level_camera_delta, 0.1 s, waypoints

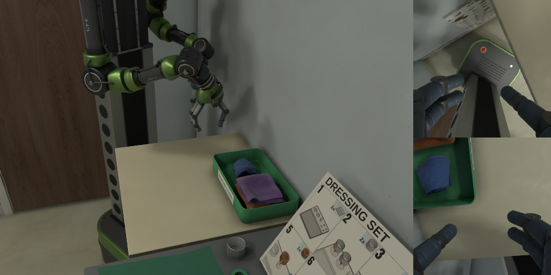R 22 558 1044, 0 100 0, -96 0 -29, 63, tips 0 -41 146, 12 40 147, -12 40 147. L -25 628 1355, 0 100 0, -29 0 -96, 46, tips 0 32 146, 12 -31 146, -12 -31 147. Base. Camera 1564, 1 50 86, 100 -2 0

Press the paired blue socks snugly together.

done
